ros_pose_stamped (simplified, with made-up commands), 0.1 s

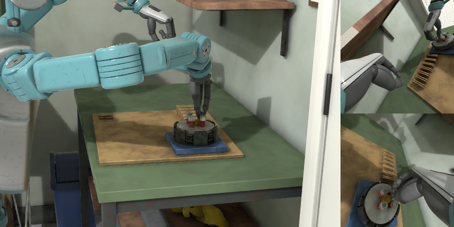R 585 -289 109, 0 -1 -100, 73 68 -1, 8, tips 15 36 124, 24 57 125, 6 59 126. L 622 26 236, 13 -12 -98, -73 66 -18, 1, tips 16 -35 124, 16 -59 125, 7 -43 74. Base. Camera -154 -1614 561, 42 86 -29, 90 -44 1
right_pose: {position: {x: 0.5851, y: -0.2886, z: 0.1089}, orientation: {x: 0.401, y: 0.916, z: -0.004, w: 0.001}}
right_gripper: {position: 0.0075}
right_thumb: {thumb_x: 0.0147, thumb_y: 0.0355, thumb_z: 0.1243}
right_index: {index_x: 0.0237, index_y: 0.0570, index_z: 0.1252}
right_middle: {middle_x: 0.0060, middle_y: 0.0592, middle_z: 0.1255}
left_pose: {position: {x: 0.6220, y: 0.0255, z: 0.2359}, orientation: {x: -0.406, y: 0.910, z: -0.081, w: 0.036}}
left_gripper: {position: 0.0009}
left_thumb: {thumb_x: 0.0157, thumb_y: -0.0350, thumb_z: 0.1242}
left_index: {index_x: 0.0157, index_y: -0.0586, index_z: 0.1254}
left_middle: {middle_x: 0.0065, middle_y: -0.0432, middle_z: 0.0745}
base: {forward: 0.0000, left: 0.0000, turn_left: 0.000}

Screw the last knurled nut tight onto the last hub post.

right_pose: {position: {x: 0.5851, y: -0.2886, z: 0.1059}, orientation: {x: 0.568, y: 0.823, z: -0.004, w: 0.000}}
right_gripper: {position: 0.0000}
right_thumb: {thumb_x: 0.0167, thumb_y: 0.0485, thumb_z: 0.1204}
right_index: {index_x: 0.0223, index_y: 0.0513, index_z: 0.1233}
right_middle: {middle_x: 0.0058, middle_y: 0.0517, middle_z: 0.1227}
left_pose: {position: {x: 0.6225, y: 0.0250, z: 0.2352}, orientation: {x: -0.406, y: 0.910, z: -0.080, w: 0.036}}
left_gripper: {position: 0.0014}
left_thumb: {thumb_x: 0.0156, thumb_y: -0.0344, thumb_z: 0.1243}
left_index: {index_x: 0.0156, index_y: -0.0587, index_z: 0.1254}
left_middle: {middle_x: 0.0068, middle_y: -0.0433, middle_z: 0.0740}
base: {forward: 0.0001, left: 0.0000, turn_left: 0.000}
